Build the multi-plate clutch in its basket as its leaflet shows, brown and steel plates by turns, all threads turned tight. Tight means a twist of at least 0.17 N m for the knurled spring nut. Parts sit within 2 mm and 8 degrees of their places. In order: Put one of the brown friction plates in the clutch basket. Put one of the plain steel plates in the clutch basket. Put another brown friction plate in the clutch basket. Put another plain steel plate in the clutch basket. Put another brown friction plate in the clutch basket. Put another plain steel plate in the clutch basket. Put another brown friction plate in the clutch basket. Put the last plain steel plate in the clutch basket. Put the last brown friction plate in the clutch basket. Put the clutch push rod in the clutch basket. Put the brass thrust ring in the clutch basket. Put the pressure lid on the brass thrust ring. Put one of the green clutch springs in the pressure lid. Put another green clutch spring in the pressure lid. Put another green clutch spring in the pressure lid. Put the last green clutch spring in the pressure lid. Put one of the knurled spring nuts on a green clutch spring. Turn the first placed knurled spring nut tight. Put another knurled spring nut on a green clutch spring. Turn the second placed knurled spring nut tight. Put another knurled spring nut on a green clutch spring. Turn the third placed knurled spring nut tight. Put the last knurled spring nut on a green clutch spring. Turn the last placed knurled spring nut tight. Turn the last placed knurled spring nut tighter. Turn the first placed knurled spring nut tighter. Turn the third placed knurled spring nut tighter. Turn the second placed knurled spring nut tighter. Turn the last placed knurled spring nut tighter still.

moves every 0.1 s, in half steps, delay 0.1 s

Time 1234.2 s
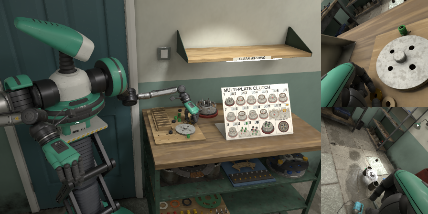C527 R433630388511599492579486440004t515532625i516561626m507543574r490540566l479539559e323594406 L545696585500600500432500574004t517469607i518442608m507456574r490460566l478461560e449655595

Lt500497500i501505500
Lt500497500i500505500
Lt500496500i500503500
Lt500496500
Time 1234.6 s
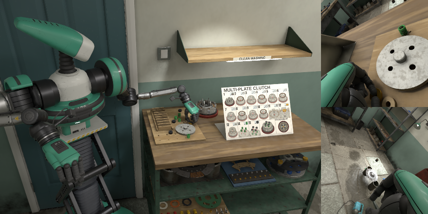C527 R433630388511599492579486440004t515532625i516561626m507543574r490540566l479539559e323594406 L545696585500600500432500574000t517465607i519448608m507456574r490460566l478461560e449655595

Lt500496499
Lt500495499
Lt500495499
Lt501499499i501503499r500500499l501500499
Lt501499498i501504498m500500498r500499498l501500497
Lm500500497r500500497
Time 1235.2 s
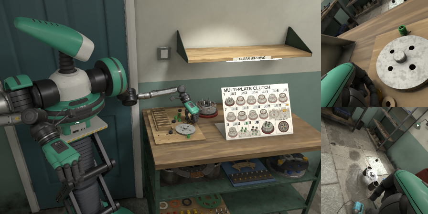C527 R433630388511599492579486440004t515532625i516561626m507543574r490540566l479539559e323594406 L545696585500600500432500574000t517460607i519448608m507456574r490460566l479461560e449655595

Lt500500499i500500499r500500498
Lt500506501i499491500m500501500r500500501l500500501
Lt499514501i497481500m500500502r500500502l500500502
Lt499517501i497480500r500500502
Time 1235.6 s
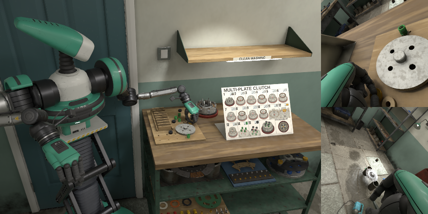C527 R433630388511599492579486440004t515532625i516561626m507543574r490540566l479539559e323594406 L545696585500600500432500574000t518464606i519444608m507457572r490460564l479461558e449655595

Lt499512501m500500502l500500501
Lt500506500r500500501
Lt500502499
hold
hold
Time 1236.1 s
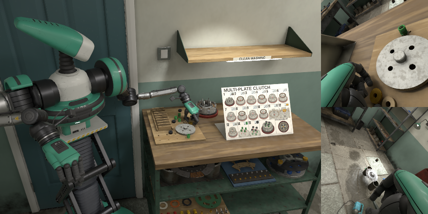C527 R433630388511599492579486440004t515532625i516561626m507543574r490540566l479539559e323594406 L545696585500600500432500574022t517479606i516427608m507457574r490460566l479461559e449655595

hold
L500492500
L499484502
L499468502
L500458500502500501500
L500460500
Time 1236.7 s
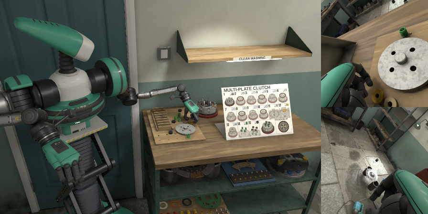C527 R433630388511599492579486440004t515532625i516561626m507543574r490540566l479539559e323594406 L545693586500600500432500574022t517479606i516427608m507457574r490460566l479461559e449654596

L500472500
L500486500
hold
L500500500
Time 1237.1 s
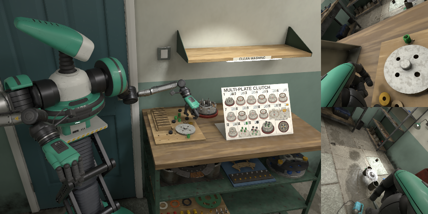C527 R433630388511599492579486440004t515532625i516561626m507543574r490540566l479539559e323594406 L545687585500600500432500574022t517479606i516427608m507457574r490460566l479461559e450653597

hold
L500502500
L500512500
L502524501
L502534501
L500538500
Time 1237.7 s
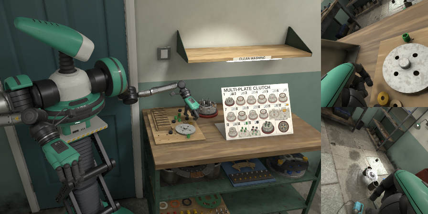C527 R433630388511599492579486440004t515532625i516561626m507543574r490540566l479539559e323594406 L545689586500600500432499574022t517479606i516427608m507457574r490460566l479461559e450653597

L498532499499500497500
L500520500
L500508500
hold
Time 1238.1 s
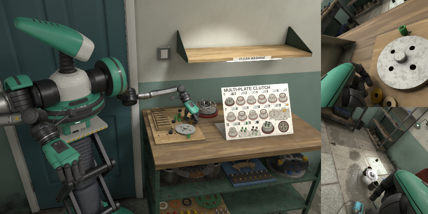C527 R433630388511599492579486440004t515532625i516561626m507543574r490540566l479539559e323594406 L545696586501600500432500574022t517479606i516427608m507457574r490460566l479461559e449655595

L500500500
hold
Lt500497500i500503500
Lt501495500i501505500
Li501505500
Lt500497500i500505500
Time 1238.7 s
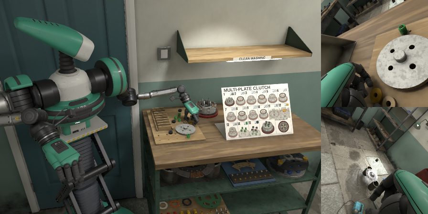C527 R433630388511599492579486440004t515532625i516561626m507543574r490540566l479539559e323594406 L545696586501600500432500574019t517477606i517430608m507457574r490460566l479461559e449655595

Li500505500
Lt500498500i501505500
Lt501498500i501505500
Lt501497500i501505500
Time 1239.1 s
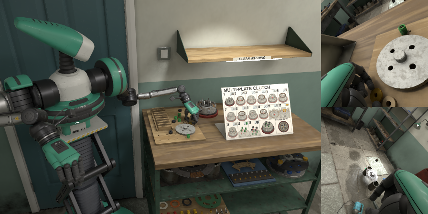C527 R433630388511599492579486440004t515532625i516561626m507543574r490540566l479539559e323594406 L545696586501600500432500574012t517473606i518436608m507457574r490460566l479461559e449655595

Lt500496500i500505500
Lt500496500i500505500
Lt500496500i501505500
Lt500496500i501505500
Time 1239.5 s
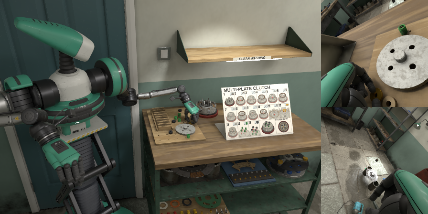C527 R433630388511599492579486440004t515532625i516561626m507543574r490540566l479539559e323594406 L545696586501600500432500574005t518470606i518441608m507457574r490460566l479461559e449655595

Lt500496500i501505500
Lt500496500i500504500
Lt500497500
Lt500497500
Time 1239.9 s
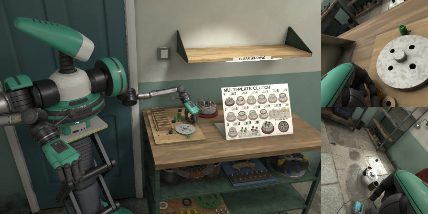C527 R433630388511599492579486440004t515532625i516561626m507543574r490540566l479539559e323594406 L545696586501600500432500574000t518464607i519448608m507457574r490460566l479461559e449655595

Lt500496500
Lt500495500
Lt500497499
Lt500498498i500503498m500500499r500500499l500500499
Lt500498498m500500497r500500497l500500498
Lr500500498l501500498
Lt500503500i500496500m500500499
Lt499511501i498486500m499500502r500500501l500500501
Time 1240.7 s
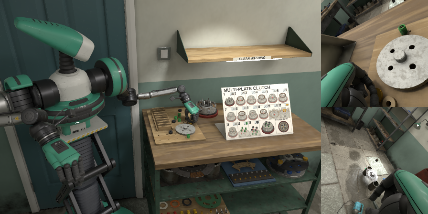C527 R433630388511599492579486440004t515532625i516561626m507543574r490540566l479539559e323594406 L545696586501600500432500574000t517460606i519449608m507457571r490460564l479461558e449655595

Lt499516500i497480500r500500502l500500502
Li498483500m500500502
Lt500509501
Lt500504500
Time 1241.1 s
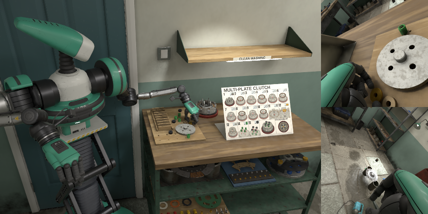C527 R433630388511599492579486440004t515532625i516561626m507543574r490540566l479539559e323594406 L545696586501600500432500574017t516475607i517430608m506457573r490460566l479461559e449655595

hold
Lt500501499
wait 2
L500502500
L500504500501500503500
L503506499
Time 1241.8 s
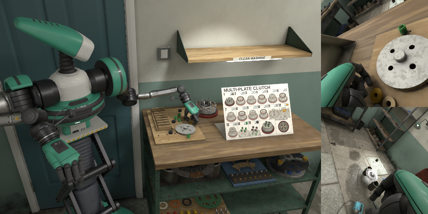C527 R433630388511599492579486440004t515532625i516561626m507543574r490540566l479539559e323594406 L545696586501600500432500574022t517479606i517427608m506457574r490460566l479461559e449655595

L503506499
hold
hold
hold
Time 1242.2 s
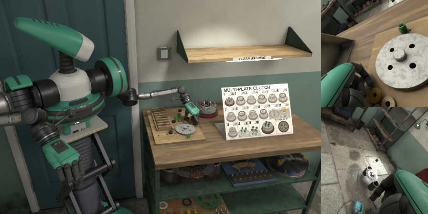C527 R433630388511599492579486440004t515532625i516561626m507543574r490540566l479539559e323594406 L546697585500600500432499574022t517479606i517427608m506457574r490460566l479461559e450655595

Lt500495500i500505500
hold
Li501505500
Li501505500
Lt500499500i500505500
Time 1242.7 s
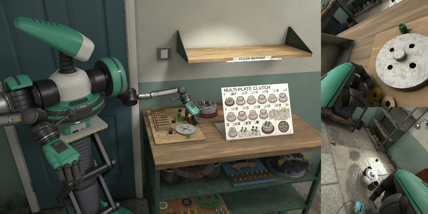C527 R433630388511599492579486440004t515532625i516561626m507543574r490540566l479539559e323594406 L546697585500600500432499574015t517474606i517432608m506457574r490460566l479461559e449655595

Lt500498500i500505500
Li500499500
Lt500499499i500502499
Lt501498499i501504498m500500497r500500497l500500498
hold
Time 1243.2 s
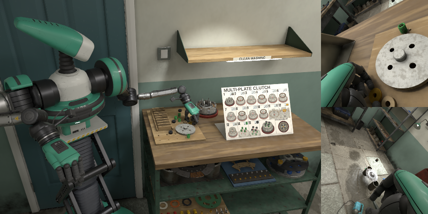C527 R433630388511599492579486440004t515532625i516561626m507543574r490540566l479539559e323594406 L546697585500600500432499574013t517473606i517435608m507457574r490460566l479461559e449655595

Lt501497499i501505498m500500497r500500497l501500497
Lt500497499m500500497r500500497
Lm500500497r500500497l501499498
Lm500500497r500500497l500500498
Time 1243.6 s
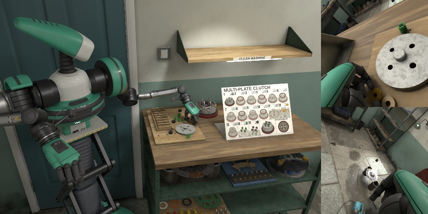C527 R433630388511599492579486440004t515532625i516561626m507543574r490540566l479539559e323594406 L546697586500600500432499574012t517473606i518435608m507457570r490460562l479461556e450655595

L500502500
L500500500m500500497r500499498l500499498
L500498500
L500492500
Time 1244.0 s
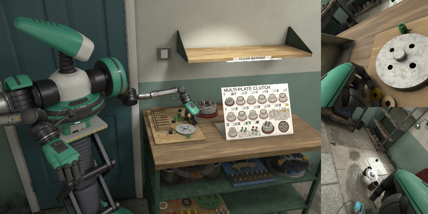C527 R432630388511599492579486440004t515532625i516561626m507543574r490540566l479539559e323594406 L546697586500600500432499574012t517473607i518435608m507457566r490460559l479460554e450655595

L500482500m500499499r499499499l500499499
L500472500498494499500
L496466500498486499500
L490468501500474500500
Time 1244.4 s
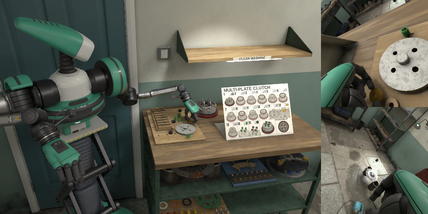C527 R433630388511599492579486440004t515532625i516561626m507543574r490540566l479539559e323594406 L546693585500600500430500572012t517473607i518435608m507456564r490459558l478459552e449655595

L484474504500458500500
L479482504500444500500
L478488505500436500500
L476490504500434500500
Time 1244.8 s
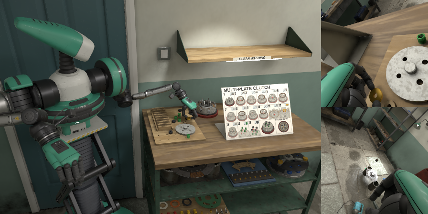C527 R433630388511599492579486440004t515532625i516561626m507543574r490540566l479539559e323594406 L543689586500600500414500551012t517473607i518435608m507456564r490459558l478459552e442657594

L477492503500436500500
L482492503500446500500
L487494502500462500500
L492496502500478500500
